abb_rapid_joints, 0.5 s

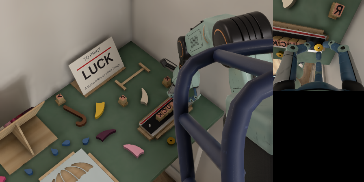R joints 24 36 102 6 34 78, 447 -207 48, 1 0 -100, -28 -96 0, 30, tips 0 -23 146, 20 11 146, -20 12 146. Torso joints 286. Camera -45 441 1152, 45 -39 -80, -65 -76 1
MoveAbsJ [24.0,36.3,102.4,5.6,34.3,77.7], vmax, fine, tool0;
g_MoveTo 29.8;
Set_thumb [0.0,-23.3,146.3];
Set_index [19.8,10.8,145.9];
Set_middle [-19.5,11.9,146.2];
Set_torso [286.2];

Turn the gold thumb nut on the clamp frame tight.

MoveAbsJ [24.0,36.4,102.4,5.7,33.9,77.0], vmax, fine, tool0;
g_MoveTo 22.5;
Set_thumb [0.0,-19.8,146.3];
Set_index [17.3,9.8,145.9];
Set_middle [-16.0,9.9,146.3];
